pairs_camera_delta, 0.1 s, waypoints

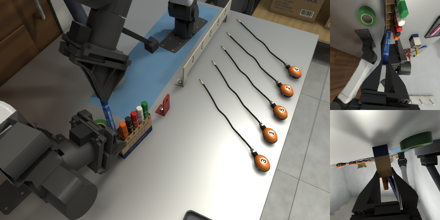R -106 69 576, 58 -39 72, -79 -50 36, 34. L -115 -29 502, -38 88 28, 65 46 -61, 12. Camera 571, -2 -58 -82

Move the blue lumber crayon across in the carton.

R: position x=+0 y=-1 z=+0 rotation rx=+0.6 ry=-0.4 rz=+0.4 grip=-1 | L: position x=+1 y=+2 z=+1 rotation rx=+0.2 ry=-0.8 rz=+0.4 grip=-4
